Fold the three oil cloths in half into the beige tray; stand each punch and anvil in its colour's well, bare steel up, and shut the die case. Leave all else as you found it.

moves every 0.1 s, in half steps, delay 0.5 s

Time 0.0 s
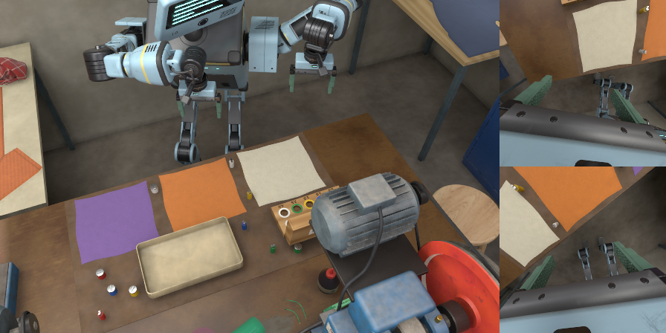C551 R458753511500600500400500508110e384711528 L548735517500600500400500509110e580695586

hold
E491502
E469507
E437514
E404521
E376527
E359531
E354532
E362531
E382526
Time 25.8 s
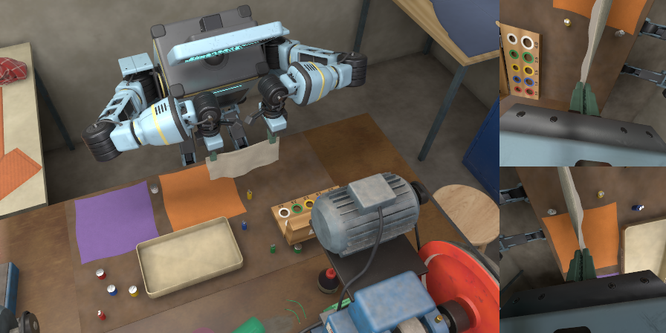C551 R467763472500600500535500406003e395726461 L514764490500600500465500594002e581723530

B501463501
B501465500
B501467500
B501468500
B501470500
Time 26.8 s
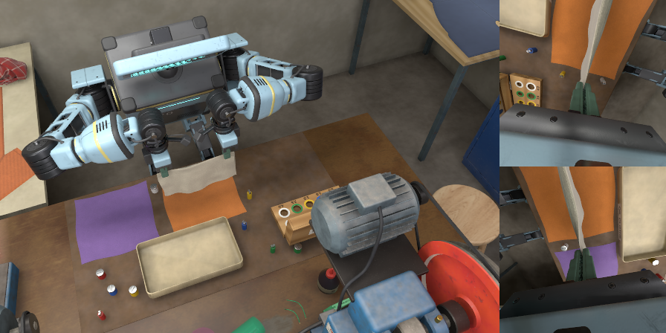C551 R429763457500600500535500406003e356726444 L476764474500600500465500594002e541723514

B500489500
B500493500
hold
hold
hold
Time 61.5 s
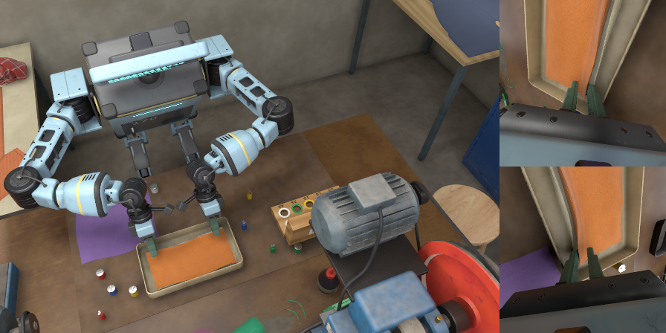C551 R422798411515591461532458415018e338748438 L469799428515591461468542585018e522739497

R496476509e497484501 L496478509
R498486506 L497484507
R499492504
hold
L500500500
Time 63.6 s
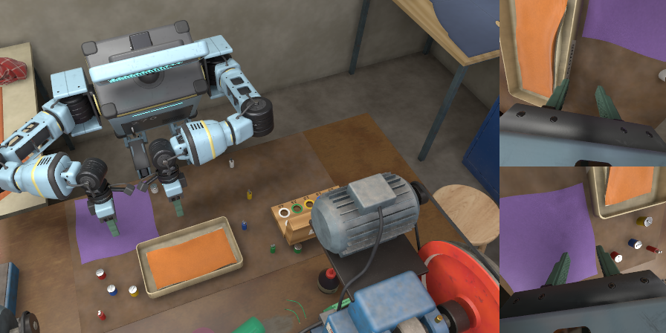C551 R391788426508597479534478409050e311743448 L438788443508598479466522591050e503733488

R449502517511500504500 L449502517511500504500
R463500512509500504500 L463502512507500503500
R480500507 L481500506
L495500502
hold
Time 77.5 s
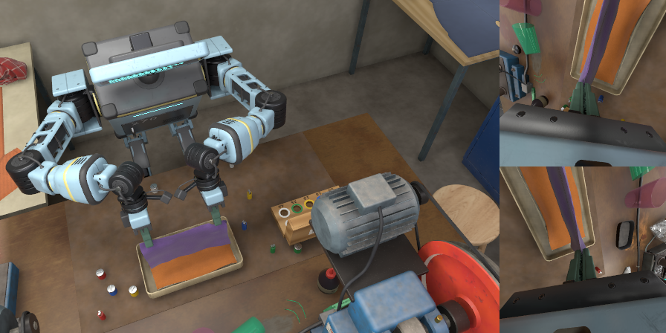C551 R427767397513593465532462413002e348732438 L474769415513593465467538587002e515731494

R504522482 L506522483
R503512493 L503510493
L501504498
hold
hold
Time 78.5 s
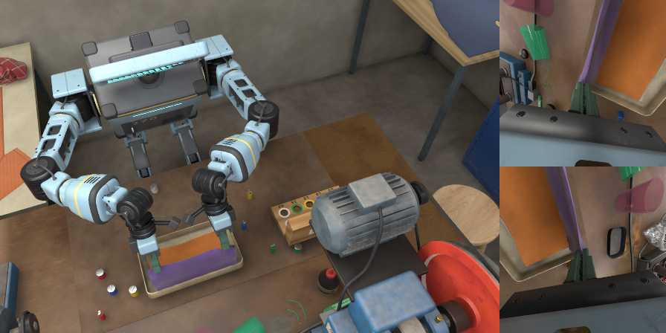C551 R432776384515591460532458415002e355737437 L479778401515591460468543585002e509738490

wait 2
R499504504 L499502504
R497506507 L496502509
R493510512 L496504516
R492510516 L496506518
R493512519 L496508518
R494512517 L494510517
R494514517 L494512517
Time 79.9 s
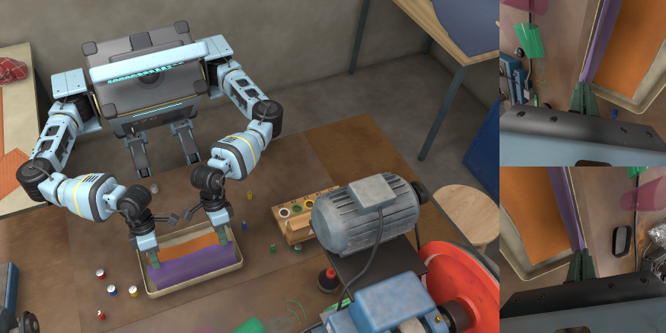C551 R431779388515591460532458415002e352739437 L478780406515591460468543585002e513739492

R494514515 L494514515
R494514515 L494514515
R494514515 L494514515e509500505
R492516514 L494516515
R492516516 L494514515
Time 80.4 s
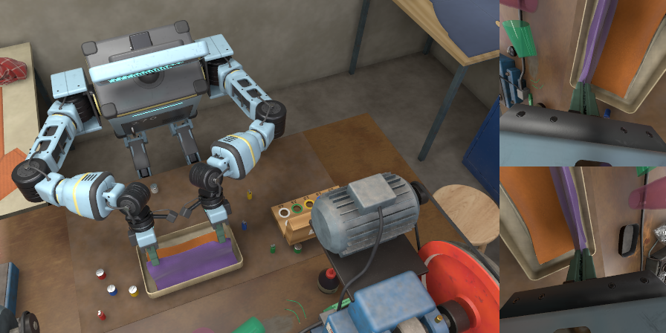C551 R429783393515591460532458415002e348740437 L476784411514591461468542585002e515741493

R494514517 L494514515
R494514515 L496516516
R494516515 L496516516
R494516515 L494516515
R494516515 L494516515501500498500
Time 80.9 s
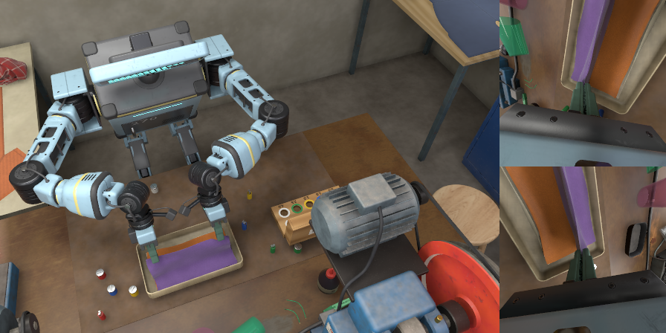C551 R427787397515591460532458415002e344742437 L474788415514591461468542585002e518743494

R495516513 L494516515
R494516515 L494516515
R492516514 L497516514
R494516515e489500502 L495516513
R495516513 L495516513
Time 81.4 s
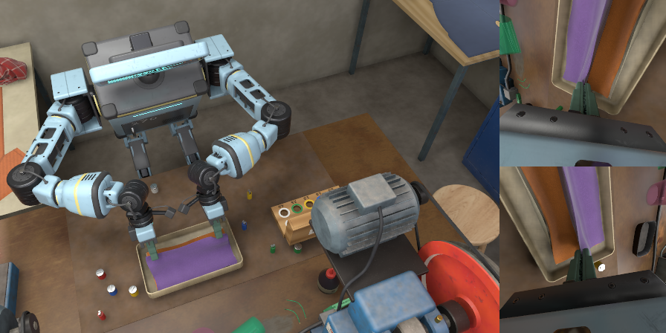C551 R426791402515591460532458415002e342744437 L473792419514591461468542585002e520745495

R493514512 L494516515
R493516512 L495516513
R496514511 L496514511
R496512509 L498512510
R498508506 L500508506
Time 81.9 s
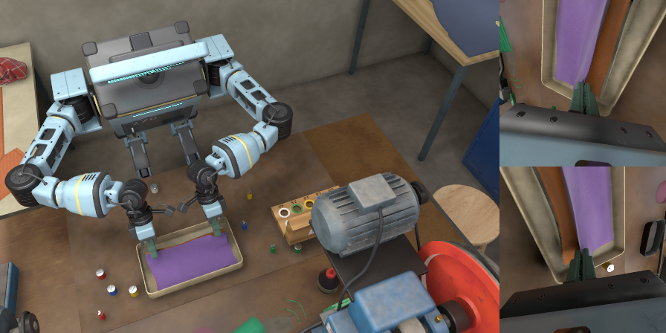C551 R424796406515591460532458415002e340745437 L471797423515591461468542585002e521747496

R499504504
hold
hold
hold
R498500499500500500516 L500500500500500500516
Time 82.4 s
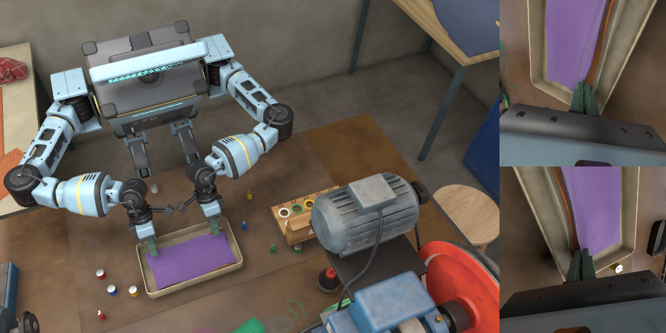C551 R423799409515591460532458415002e339747438 L470800426515591461468542585002e522749497

hold
hold
hold
hold
hold
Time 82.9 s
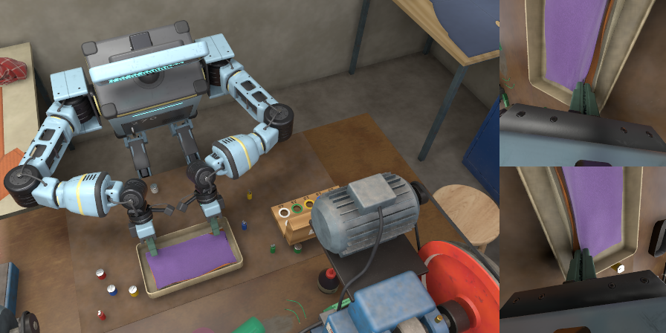C551 R423799409515591460532458415004e339747438 L470800427515591461468542585002e522749497

R500492504 L498492506
R498482510 L496484511
R494472515 L494474515
R492468516 L494468517
R494464517 L494464517
R494464517 L494464517e503474503
R494466515 L494466515
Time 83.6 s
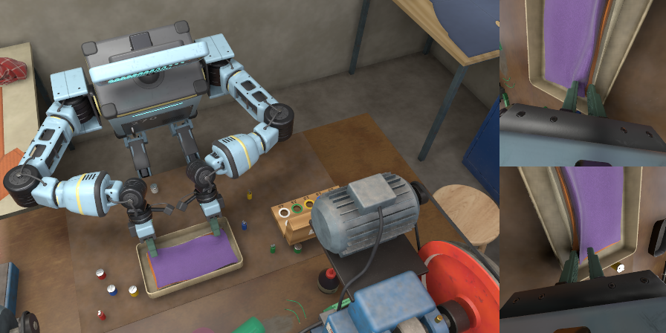C551 R423798410515591460532458415018e338747438 L470799428515591461468542585018e522748497

R495470513 L493470512
R496478509 L496478511
R497484507 L497484507
L499490504
hold
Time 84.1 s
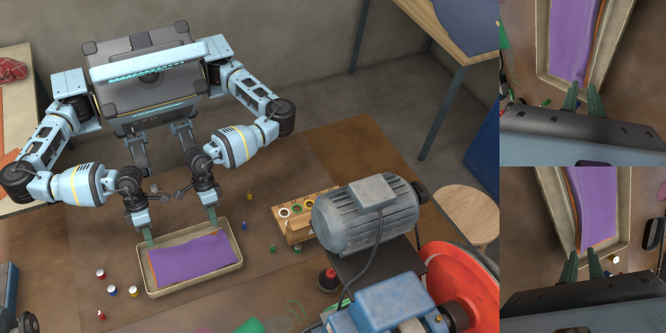C551 R421789414515591460532458415018e336742438 L468790432515591461468542585018e523742498

hold
hold
R497500492501506496519 L503502510502502501520
R489500483504514495500 L503502520503504503500
R485500473507522494500 L505502532507508505500
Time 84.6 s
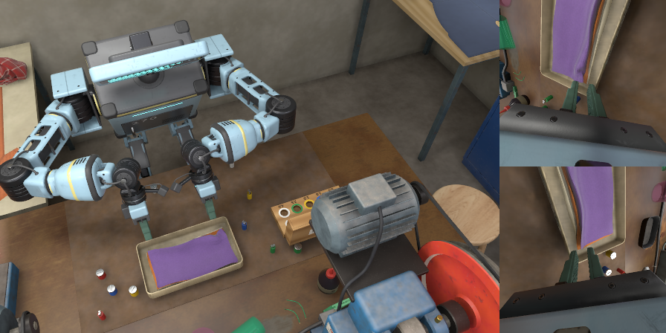C551 R420785416515591460532458415018e336741439 L467786434515591461468542585018e523741498

R482502468507526492500e490496503 L507502539508510507500
R481502465505528491500e490496503 L510502542508512507500
R481500465505530491500 L510502542508512507500
R481500465508530490500 L507502543511512506500
R479502464508530490500 L507502543511512506500
R479502464507528492500 L507502543509510505500
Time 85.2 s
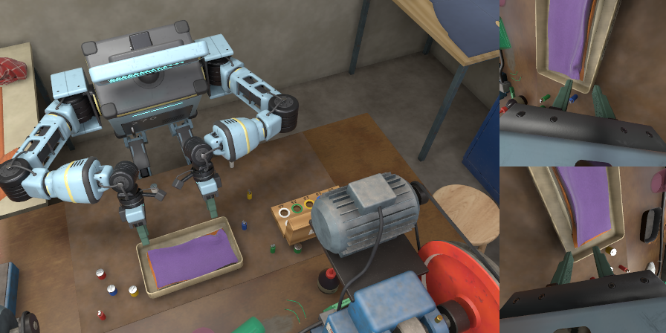C551 R418785413514591461522459412037e335741439 L468786438512592463470539587038e526741501

R481502465507528492500 L509504544508510507500
R481500465505530491500 L509504544510512508500
R480500467505530491500 L510502542511512506500e522498527
R480500467507528492500 L508500541509512505500
R481502465508528490500 L507500543508512507500
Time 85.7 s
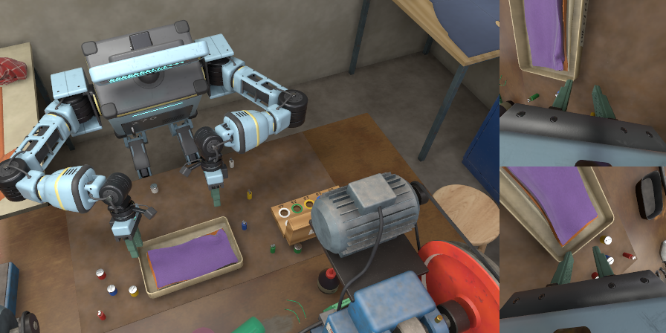C551 R413785402512593464491465407037e332742439 L471787450501595470479529593038e535743509

R483500466506530489500 L509502544510510508500
R481502465505530491500 L509502544511510506500
R481502465507528492500e502496501 L508502541509512505500
R481502465507528492500 L508502541508512507500
R483498466505528491500 L509502544510510508500
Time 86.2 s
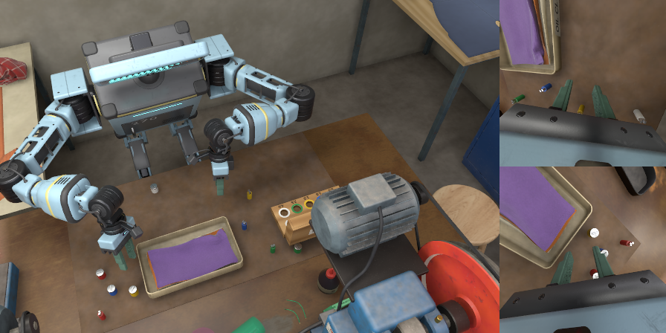C551 R407786393510594468464473411037e332744439 L473787462493597478488521597038e541744517

R483502466505528491500 L509502544511510506500
R481500465508530490500 L509502544509512505500
R481500465508530490500 L509502544508512507500
R481500465505528491500 L509500544508512507500
R481502465505528491500 L509500544511512506500
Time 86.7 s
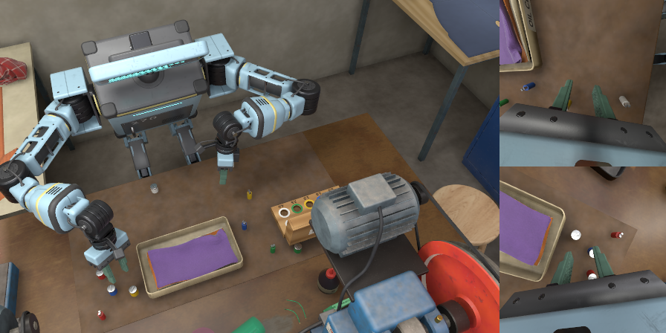C551 R402786384510595471439483422037e333744439 L475787474485598487496513599038e546746526

R481502465507530492500 L509500544511512506500
R483504466507530492500 L509504544509510505500
R484518464504526495500 L509518544505508504500
R484534464501520498500 L509532544503508503500
R484536468498516499500 L507534537502506501500
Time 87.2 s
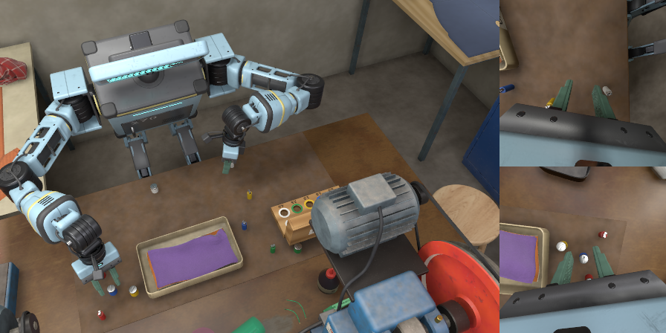C551 R397786374511596474420493441037e335745439 L478788486478597497507505600038e550747535

R489528479498512499500 L505526527500504500500
R495514490 L503514516
R498504495500502500500
hold
R500500500
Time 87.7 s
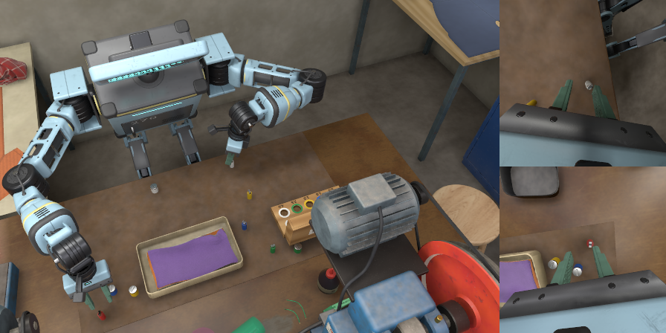C551 R392791365510597476408500461037e340747438 L480792497474597504515500599038e553751544

hold
hold
R500506500 L500508500
R498514499 L500514500
R498520499 L500520500
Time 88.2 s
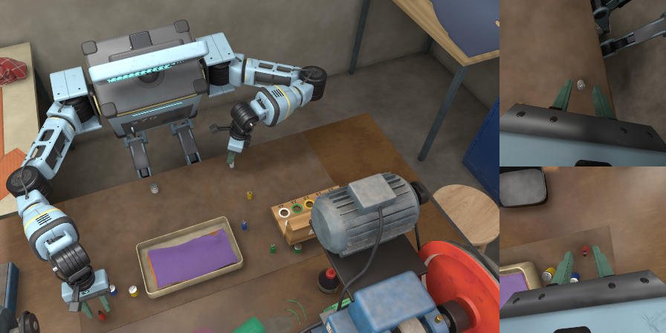C551 R391794363509597476406500465037e341748437 L481795500474597504516500599038e554751547

R496524499 L499524497e499502497
R498524499e496504500 L500524500
R497522501 L500522500
R498514499 L500518500
R498516499 L500512500
R500508500 L501506498
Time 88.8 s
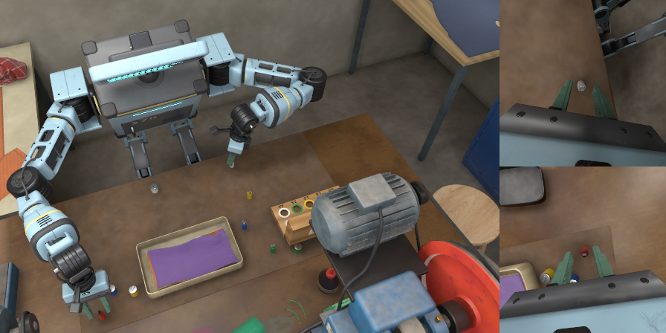C551 R391796363509597475406500465037e341750437 L480797500474597504516500599038e554752547

L500502500
hold
hold
hold
R500500500500500500463 L500500500500500500462
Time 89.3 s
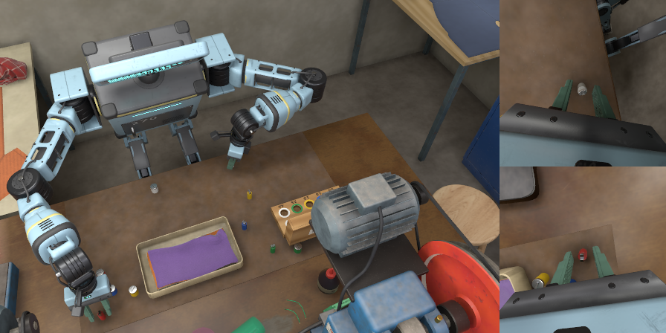C551 R390802362509597476406500465037e340751438 L480803500474597504516500599038e554754547

hold
hold
hold
hold
hold
hold
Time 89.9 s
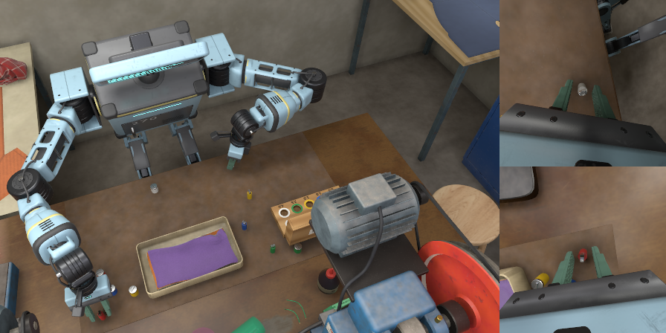C551 R391802363509597475406500465027e340751438 L480803500474597504516500599030e554754547

hold
R500480500 L500480500
R499458502 L499458497500498500500
R500438513 L494440483500488500500
R499436525 L489436466500478500500
R498444529 L485444454500470500500
R497462531 L482460451500464500500
R499480530 L480480450500462500500
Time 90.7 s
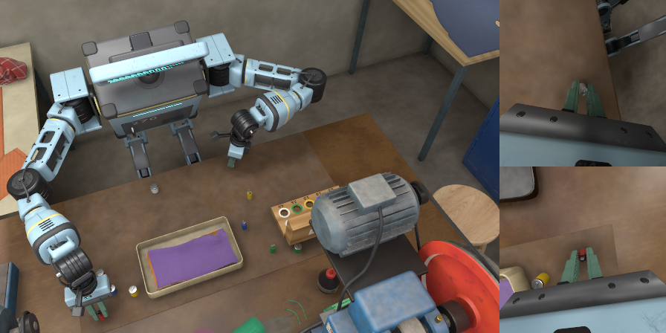C551 R391801363509597476406500465015e340751438 L480801500474597504516500599015e554753547

R498494527 L480494452500462500500e485488460
R499500525 L478500455500462500500
R499500525 L478498455498462499500
R500500528e481494506 L480498456498464499500
R498500527 L480498456500464500500
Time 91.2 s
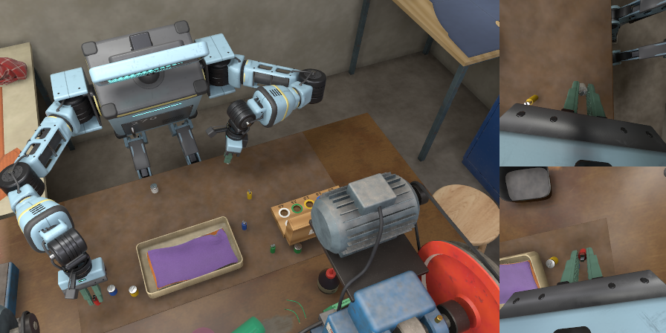C551 R390786369509596475406500465015e335745439 L477787491474597499495500600015e552748538

R499498525 L480500456500462500500
R499498525 L480500456498462499500
R499498525 L480498456497462501500
R499500525 L480498456499462502500
R499500525 L480498456500462500500e474486462
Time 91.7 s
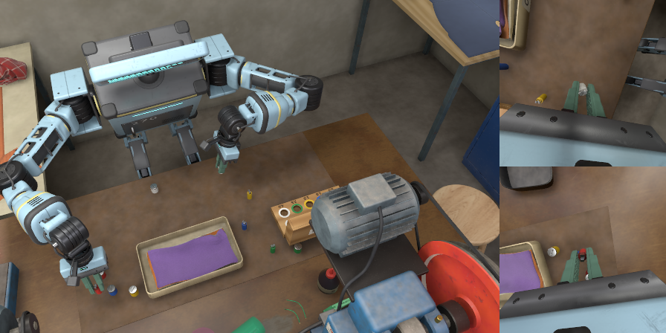C551 R390785377509596475406500465015e328745441 L471786478477597490458500591015e546745526

R498500527 L480498456500464500500
R498498527 L479498458498464499500
R499498525 L481500459498462499500
R501498526 L482498457500462500500
R501500526 L482498457500462500500
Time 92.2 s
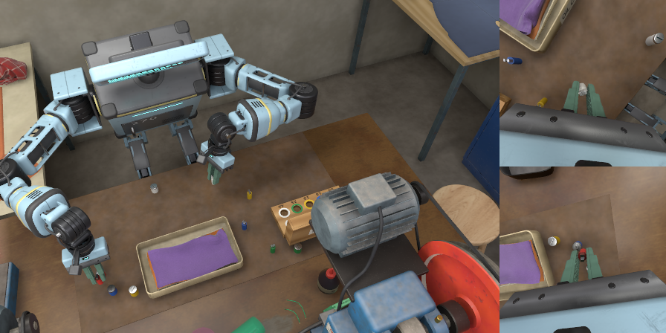C551 R390785383509596475406500465015e324745442 L466786466481597482429499570015e540744515

R499500525 L482498457498462499500
R499498525 L479498458498464499500
R498498527 L479498458500464500500e463484469
R498500527 L481498459500462500500
R499500525 L481498459498462499500
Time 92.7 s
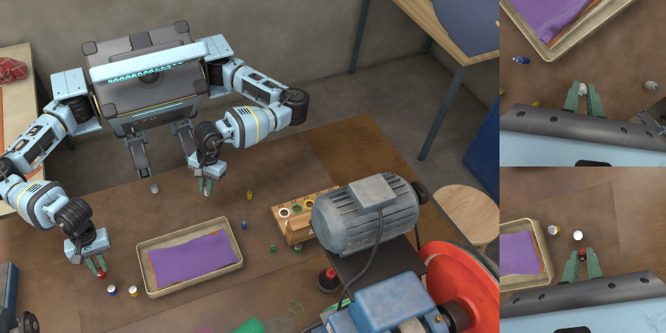C551 R390785391509596475406500465015e320745444 L461786454489597477409499542015e531742505

R499498525 L481498459497464501500
R499498525 L481498459499464502500
R499500525 L481498459500464500500
R499500525e492490505 L483498461498466499500
R500498522e492492503 L485498467498470499500
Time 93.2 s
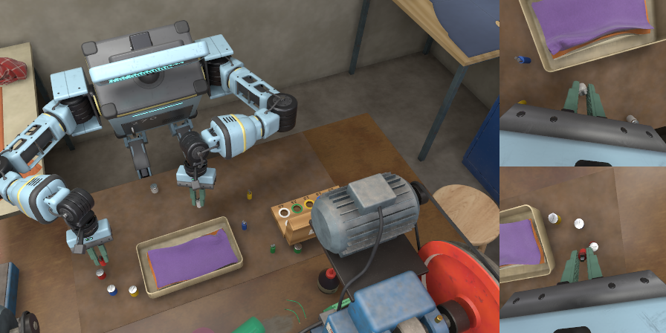C551 R389785397509596475406500465015e317746445 L455786443498597475400500508015e520739497

R500498517 L488500476500476500500
R500500513 L492502482500482500500
L495496490
hold
hold
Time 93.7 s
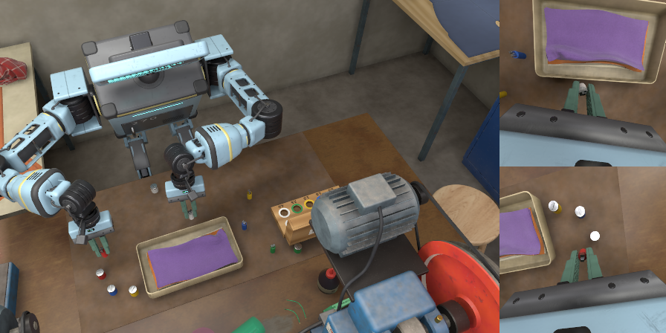C551 R389784404509596475406500465015e314744446 L451785432506597475403500475015e509738490

hold
hold
L500500500 B500502500
B501506500
B501510500
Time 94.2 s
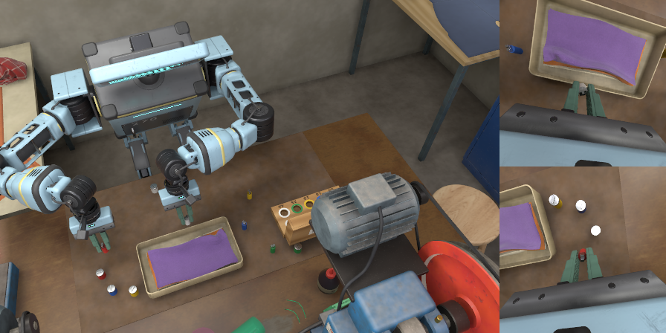C551 R389784406509596475406500465015e314745447 L449785429509597476406500465015e506738488

B501514500
B502517500
B502521500
B503524500
B503527500
B503530500
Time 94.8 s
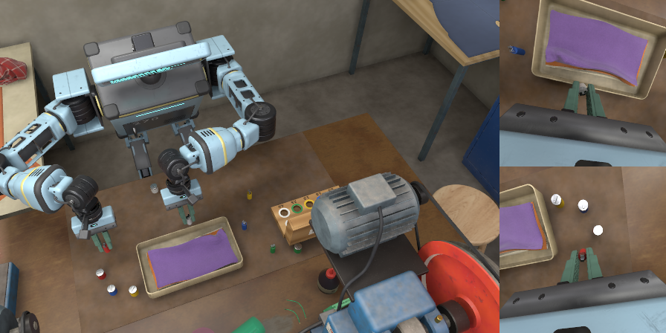C551 R392784407509596475406500465015e318745448 L452785429509597476406500465015e509738489

B503533501
B504535501
B504536500
B504537500
B504538500
